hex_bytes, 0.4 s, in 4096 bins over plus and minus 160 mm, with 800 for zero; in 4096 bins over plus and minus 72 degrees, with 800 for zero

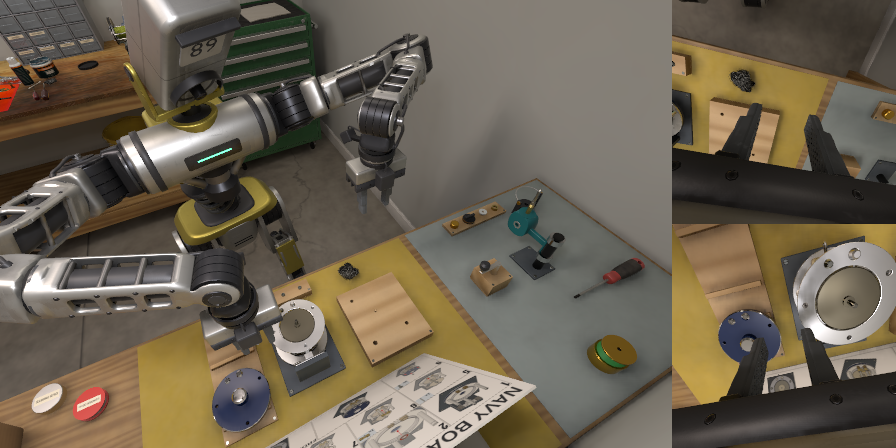R -165 561 225, 1 100 0, 91 -1 42, 36. L 61 506 507, 0 100 1, 90 -1 43, 46. Base. Camera 692, -3 75 66, 100 5 0

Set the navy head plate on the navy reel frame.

6845419A980C804801998800800800800800800959800800800
